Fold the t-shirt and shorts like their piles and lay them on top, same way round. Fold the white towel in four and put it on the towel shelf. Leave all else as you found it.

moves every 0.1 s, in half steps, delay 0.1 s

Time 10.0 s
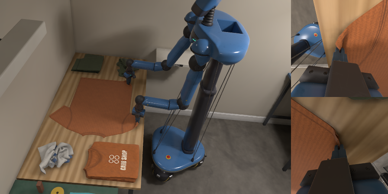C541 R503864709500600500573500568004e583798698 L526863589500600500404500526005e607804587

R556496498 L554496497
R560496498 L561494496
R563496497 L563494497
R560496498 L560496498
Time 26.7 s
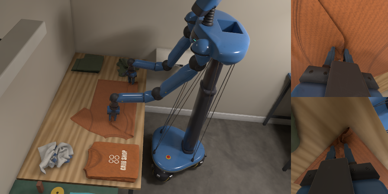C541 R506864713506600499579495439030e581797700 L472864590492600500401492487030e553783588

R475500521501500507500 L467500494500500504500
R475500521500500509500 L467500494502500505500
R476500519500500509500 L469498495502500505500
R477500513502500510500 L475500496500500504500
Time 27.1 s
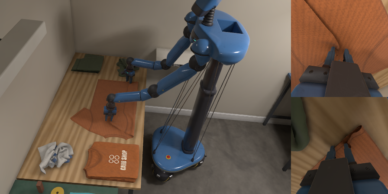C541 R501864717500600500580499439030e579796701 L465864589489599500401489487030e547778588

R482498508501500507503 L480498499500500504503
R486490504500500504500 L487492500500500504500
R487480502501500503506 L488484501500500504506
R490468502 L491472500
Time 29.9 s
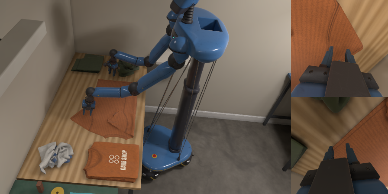C541 R458850721495600500579504439040e540794704 L423852591483599501402483487040e511778589

B527500500
B524500499
B521500499
B517501500
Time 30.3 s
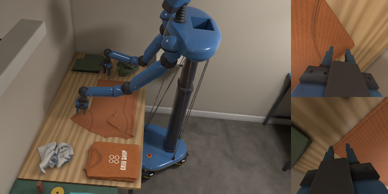C541 R445850722495600500579504439040e526794705 L409853592483599501402483487040e497778590

B514500500
B510500500
B506500500
hold
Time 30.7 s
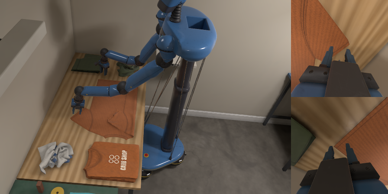C541 R440850722495600500579504439040e521794705 L404852592483599501402483487040e493778590

hold
hold
hold
R500498500e500506500 L500498500e502510501
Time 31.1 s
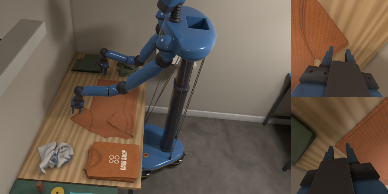C541 R440850722495600500579504439040e521794705 L404852592483599501402483487040e492778590

Re500514500 Le504518500
Re497522501 Le504526500
Re497526501 Le504532500
Re496530500 Le503536499
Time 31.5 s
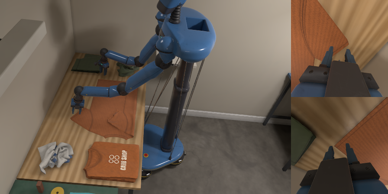C541 R440850722495600500579504439040e521797705 L404852592483599501402483487040e493782590

Re495532502 Le503538499
Re493534501 Le502540501
Re492536502 Le500540500
Re490536502 Le500540500
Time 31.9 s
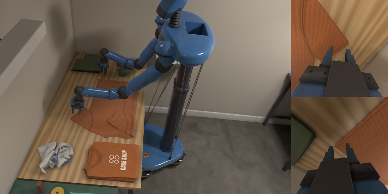C541 R440850722495600500579504439040e520805705 L404852592483598501402483487040e494791590

Re490534502 Le498538499
Re490532502 Le497534501
Re490528502 Le496530500
R500500500e492524502 L500500500e496526500
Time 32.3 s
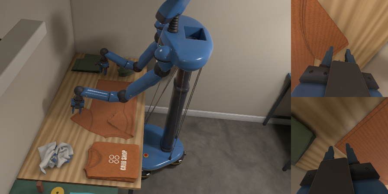C541 R440850722494600500579504439040e518812705 L404852592483599501402483487040e494799590

Re493520501 Le497520501
hold
R500500500e497508501 L500500500e498506499
hold
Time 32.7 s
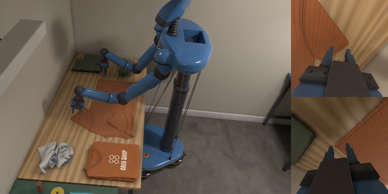C541 R439850722495600500579504439040e517817706 L404852592483599501402483487040e493804590

hold
hold
hold
R497510494501504498500 L498508499500498496503
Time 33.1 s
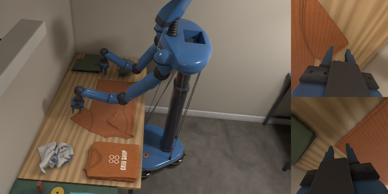C541 R439850722495600500579504439040e517817706 L404852592483599501402483487040e493804590

R491520486499510497503 L496516500500496491505
R489524483499512497500 L493518501499496488500
R489524483500510496504 L493518501499496488507
R490522485500510496500 L496516500499496488500
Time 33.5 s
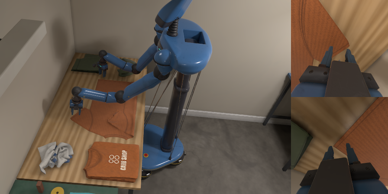C541 R438854719497600500575502434044e516817705 L402856592490599501402490485047e489800590

R490522485499512497500 L496516500499496488503
R491522484499512497500 L495516502500496491500
R490520485499510497500 L496514500500496491500
R496512491 L498508499
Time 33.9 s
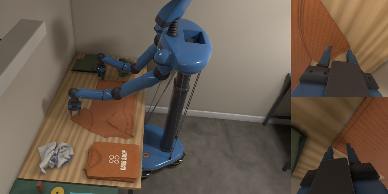C541 R435859715500600500569500428044e513816704 L401860592498600500402498482050e483793590

R499502497
hold
hold
R499512502 L497512501
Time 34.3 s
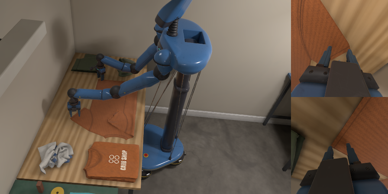C541 R435860715500600500568500427044e513815703 L401860592500600500402500481050e481790590

R496524503 L495524502
R496526503 L495524502
R496520503 L496520500
R499516502 L498516499
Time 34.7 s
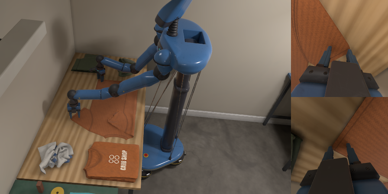C541 R434865715500600500568500427044e513815703 L400865592500600500402500481050e478787590

R500512500 L501512498
R502510501 L501508498
R502508501 L500506500
hold
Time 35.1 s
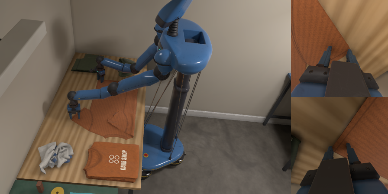C541 R434867715500600500568500427044e512815704 L400867592499600500402499481050e476783590

hold
R500508500500500500496 L502506501498500499493
hold
hold
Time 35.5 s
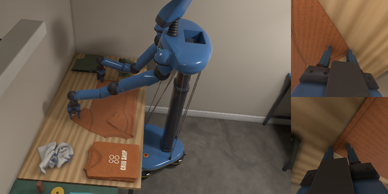C541 R434867715500600500568500427044e512815704 L400867592500600500402499481050e476782590

L500506500501500498504
hold
hold
R502508501501500498494 L502506501500500500494
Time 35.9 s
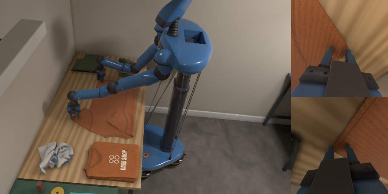C541 R434867715500600500568500427041e513815704 L400867592500600500402500481044e474780590

R503508499 L504506500
R505508496500500500495 L506506501500500500490
R506508494 L508506502498500499490
R506508494500500500494 L510506503498500499490
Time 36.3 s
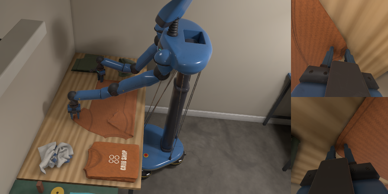C541 R434867715500600500568500427030e513815703 L401867592500600500402500481034e477784590

R507508495 L510506503501500498490
R507508495499500497494 L511506501501500498490
R506508494 L509506500500500500490
R506508494500500500495 L508506502500500500490
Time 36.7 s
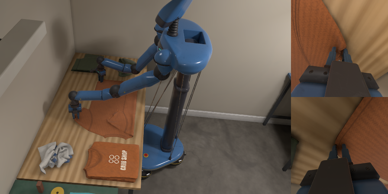C541 R435867714500600500568500427018e514816703 L402867592500600500402500481022e480789590

R506508492 L508506502
R506508494500500500493 L508506502499500497493
R507508495499500497493 L510506503499500497493
R507508495 L508506502500500500495
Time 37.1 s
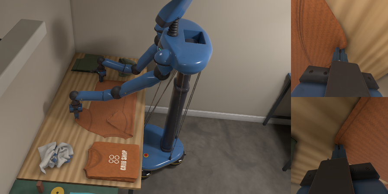C541 R436867713499600500568501427003e515817702 L404867593500600500402500481005e482791591

R508508493 L511506501
R508508493 L511506501
R507508495 L508506502
hold
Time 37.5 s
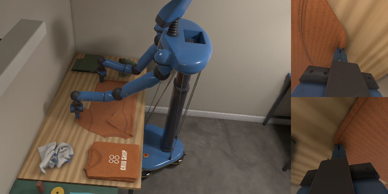C541 R437867712500600500568500427003e516817702 L405867593499600500402499481004e484795591

hold
hold
R505496498501492503500 L506482501499502506500
R508486498501484507500 L513458500500504513500
R510476498502480510495 L521446500500506518500
